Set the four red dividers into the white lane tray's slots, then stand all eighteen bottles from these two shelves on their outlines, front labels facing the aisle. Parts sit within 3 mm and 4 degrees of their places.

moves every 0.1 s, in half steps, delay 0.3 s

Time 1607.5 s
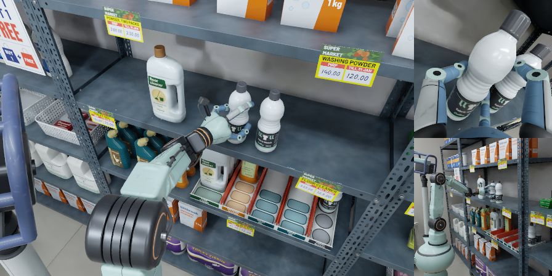C543 R521639433570500571571501430077t500463648i541531647m460531647e466601312

R494474501500500496500
R494470499499498494500
R496480500
R498492500500500498500
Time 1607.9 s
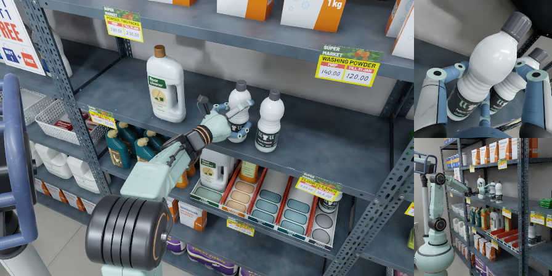C543 R521637433570499571571499430075t500465648i539532646m459532647e466601311

hold
hold
hold
hold
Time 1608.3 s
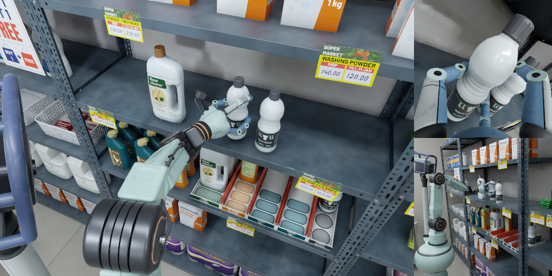C543 R520633434570498572572496430075t500465648i539532646m459532647e466601310

R500498498
R498498496
hold
hold
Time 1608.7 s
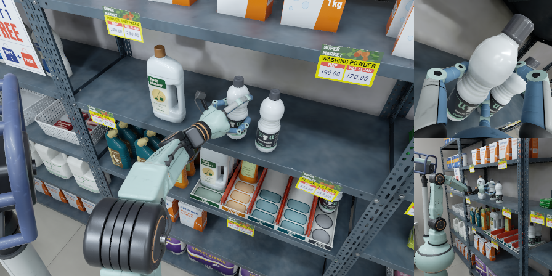C543 R520633434570497572572496430075t500465648i539532646m459532647e466601310

R500498500
hold
R501498488
R506498464500502500500
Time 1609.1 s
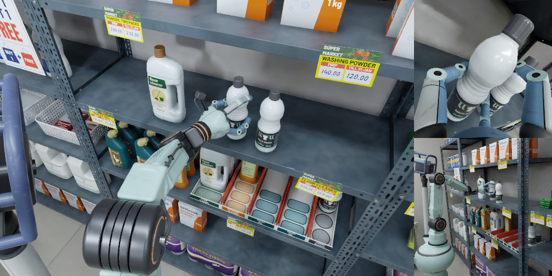C543 R520633433570497572572496430075t500465648i539532646m459532647e466601310

R513498439500504502500
R519498418502506502500
R530500413502506502500
R539502416502506504500
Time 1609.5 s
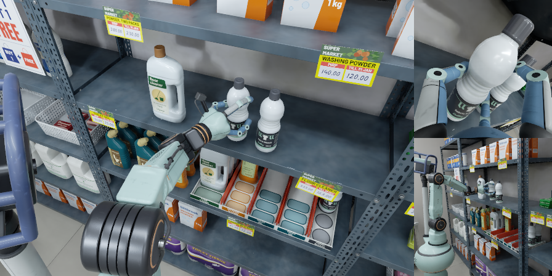C543 R521633430570497571571496430075t500465648i539532646m459532647e466600307

R549504423501506506500
R556506428500506504500
R561510436500506502500
R565516443500506502500
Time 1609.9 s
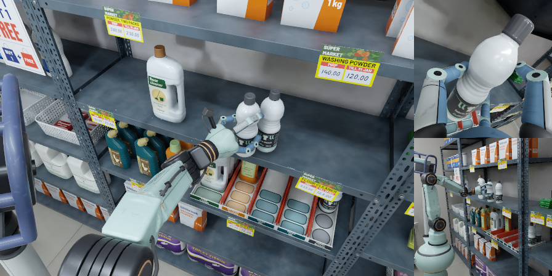C543 R527634412573498569569499427075t500465648i539532646m459532647e462600292

R566524449500506500500
R568532451500506500500
R569540455
R567548457500504500500
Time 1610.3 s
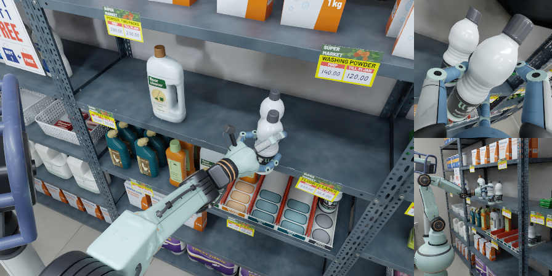C543 R540637397575500566566500425075t500465648i539532646m459532647e455601287

R571552457500502500500
R573554460500498500500
R577556458500496500500
R579556458500494500500
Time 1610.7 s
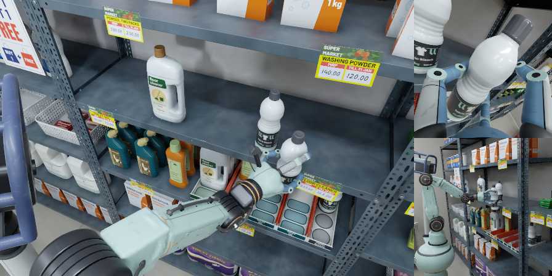C543 R555646387577500564564500423075t500465648i539532646m459532647e455600295

R575562462500494500500
R566574465500494500500
R558584470500496500500
R549590477500498500500
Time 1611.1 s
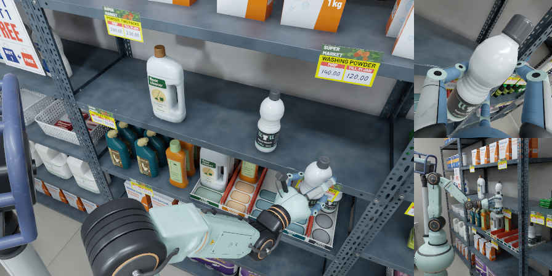C543 R572659378575500566566500425075t500465648i539532646m459532647e468601308

R540596482500498500500
R536598488
R534598498498498500500
R533600508
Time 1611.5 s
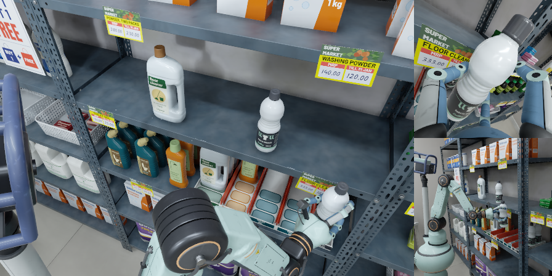C543 R585677371572500569569500428075t500465648i539532646m459532647e492606315

R532594524496498498500
R530586541494498495500
R528576555
R525558567498498498500
